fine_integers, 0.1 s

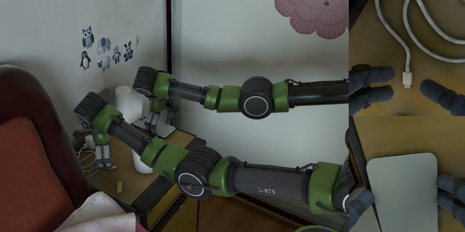R 751 -54 15, 1 2 -100, 7 100 2, 69, tips 0 -45 145, 12 41 146, -12 41 146. L 782 196 26, -14 7 -99, 58 -81 -14, 26, tips 0 22 129, 12 -21 131, -12 -21 131. Camera 128 825 827, 44 -69 -58, -84 -54 -1
75064,-5429,1545,1134,31282,324,6911,0,-4529,14507,1152,4080,14615,-1151,4105,14639,78198,19643,2561,-28792,-9294,1627,2556,0,2197,12943,1152,-2069,13100,-1152,-2069,13100

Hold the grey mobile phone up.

74935,-5432,1292,1132,31306,175,5412,0,-2379,14207,1152,2580,14465,-1151,2555,14489,78117,19623,2101,-28788,-9299,1636,2627,0,2240,13011,1152,-2127,13131,-1151,-2127,13131
